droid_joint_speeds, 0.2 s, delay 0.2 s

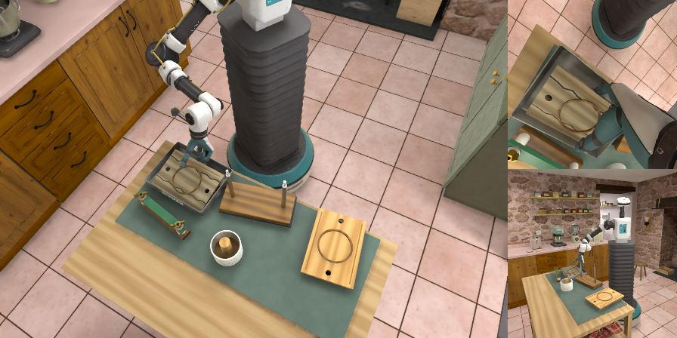R joints -12 58 106 42 -84 -102, 342 -560 89, 35 -69 -63, -29 56 -78, 96, tips 15 -12 123, 23 115 120, 5 120 121, -10 41 64, -22 40 58. Torso joints 448. Base. Camera 1086 -669 1167, -47 23 -85, 51 86 -5

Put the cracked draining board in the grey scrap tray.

[0.33, -0.06, -0.31, 0.38, -0.29, -0.31, 0.00, 0.000, 0.000, 0.000, 0.001, -0.009, 0.004, 0.008, -0.026, 0.015, 0.000, -0.006, -0.002, 0.000, 0.000, 0.006, 0.000, 0.000, 0.000, 0.00]
